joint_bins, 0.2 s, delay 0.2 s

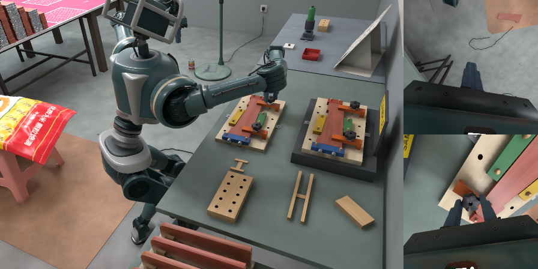R joints 107 28 -110 82 -74 81 145, 528 -143 854, 0 0 -100, -100 8 0, 38. L joints 131 78 -103 111 -71 112 -134, 350 379 991, 0 0 -100, -17 99 0, 0. Torso joints 253. Base. Camera -348 -1082 1605, 39 70 -60, 86 -51 -3

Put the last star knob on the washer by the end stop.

128 128 128 128 128 128 134 0 128 128 128 128 128 128 128 1 128 128 128 128
